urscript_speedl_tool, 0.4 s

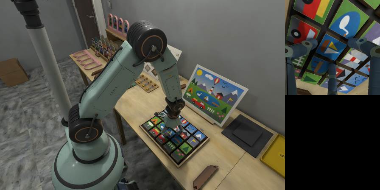R 138 763 491, 1 100 0, 79 -1 61, 66, tips 0 -41 146, 36 21 146, -36 21 146. Base. Camera 805, -2 69 73, 100 4 0

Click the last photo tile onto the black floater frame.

speedl(in_tool([0.001, -0.002, -0.066, 0.00, 0.00, 0.00]), a=5)
rq_move(135)
set_thumb([0.000, 0.000, 0.000])
set_index([0.000, 0.000, 0.000])
set_middle([0.000, 0.000, 0.000])
set_base([0.000, 0.000, 0.000])
